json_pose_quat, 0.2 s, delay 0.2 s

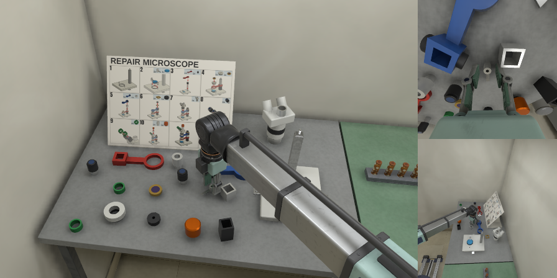R 563 -594 30, 0 0 -100, -68 74 0, 34. Base. Camera 486 142 891, 9 -73 -67, -99 -12 1
{"arm": {"position": [0.563, -0.594, 0.030], "rotation": [0.000, 0.363, -0.932, 0.000], "gripper": 0.034}, "base": [0.000, 0.000, 0.000]}

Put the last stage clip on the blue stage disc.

{"arm": {"position": [0.562, -0.594, 0.023], "gripper": 0.000}}
